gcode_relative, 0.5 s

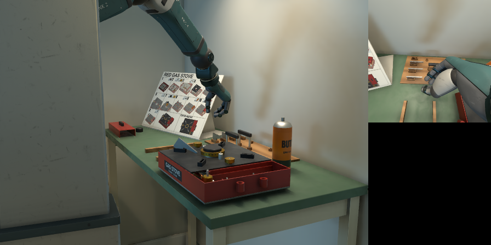R 503 -577 152, 55 15 -82, -23 -92 -32, 14, tips 15 32 124, 21 61 126, 4 61 125. Base. Camera -792 -52 383, 93 -30 -19, -31 -95 -1

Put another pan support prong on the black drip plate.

G91 G1 X46.0 Y-40.1 Z-34.6 A-21.3 B1.3 C13.3 S14.1
